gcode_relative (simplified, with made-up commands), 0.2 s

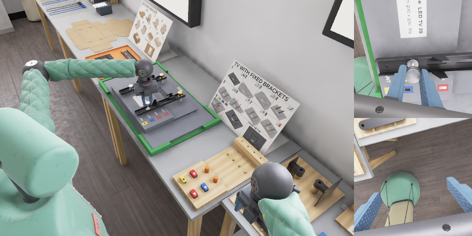R 519 -293 290, 0 0 -100, 0 -100 0, 110. L 605 508 109, 1 0 -100, 96 -29 1, 23. Camera 161 -462 1019, 39 61 -69, 84 -54 0

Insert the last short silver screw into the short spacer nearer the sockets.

T2 G91 G1 X-0.1 Y-0.5 Z-1.5 A0.0 B0.0 C0.0 S14.2
